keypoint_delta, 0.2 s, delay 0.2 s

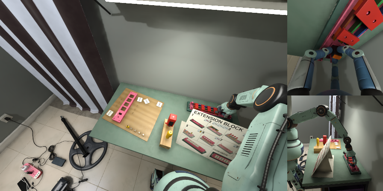R 652 745 400, 29 94 20, 22 -27 94, 15, tips 0 -17 146, 15 6 146, -13 7 145. Base. Camera 803, 0 79 61, 100 0 0

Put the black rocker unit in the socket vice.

R516503499472503514468512487t500504499i489499495m509496496 B500500500
